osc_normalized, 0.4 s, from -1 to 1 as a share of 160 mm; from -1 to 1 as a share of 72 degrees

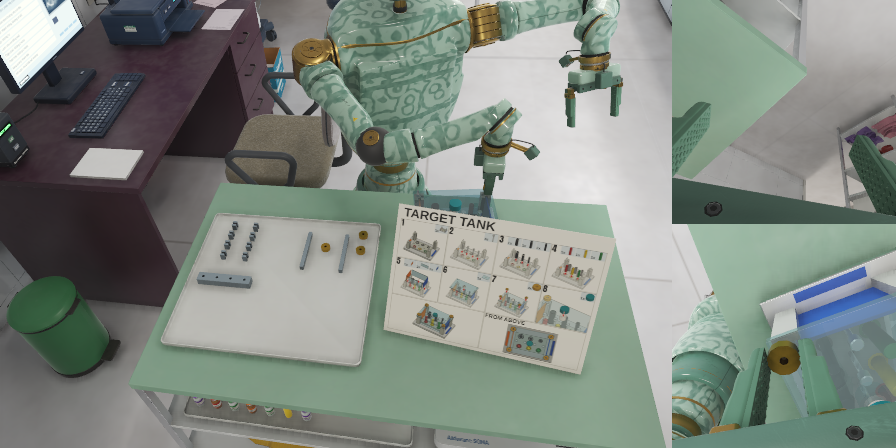R 455 97 117, -2 1 -100, 89 -45 -2, 24. L 427 378 232, 38 0 -92, 0 100 0, 110. Base. Camera 1312 -477 1056, -67 13 -73, 28 96 -8

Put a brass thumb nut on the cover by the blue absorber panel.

[0.003, -0.004, -0.009, 0.002, -0.002, -0.315, 1.00, 0.000, 0.000, 0.000, 0.000, 0.000, 0.000, -1.00, 0.000, 0.000, 0.000]
